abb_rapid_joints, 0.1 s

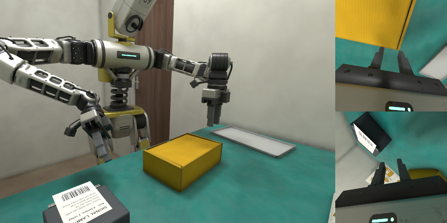R joints 80 61 -120 127 1 -63 41, 456 -240 903, 79 -2 -61, -53 47 -71, 30. L joints 74 23 -70 74 72 -98 57, 531 128 962, 0 0 -100, -18 98 0, 35. Torso joints 453. Base. Camera 906 -374 1129, -77 60 -22, 61 79 3
T_ROB_R: MoveAbsJ [79.6,61.0,-119.6,126.6,0.8,-63.4,41.4], vmax, fine, tool0;
T_ROB_R: g_MoveTo 30.0;
T_ROB_L: MoveAbsJ [74.0,23.2,-70.2,73.7,72.0,-98.3,56.9], vmax, fine, tool0;
T_ROB_L: g_MoveTo 35.4;
Set_torso [453.0];
Set_base [0.0,0.0,0.0];

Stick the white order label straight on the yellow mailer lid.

T_ROB_R: MoveAbsJ [75.6,67.8,-122.8,119.4,-22.5,-52.7,39.8], vmax, fine, tool0;
T_ROB_L: MoveAbsJ [73.9,23.2,-70.3,73.7,72.0,-98.3,56.9], vmax, fine, tool0;
Set_base [-0.1,0.0,0.0];
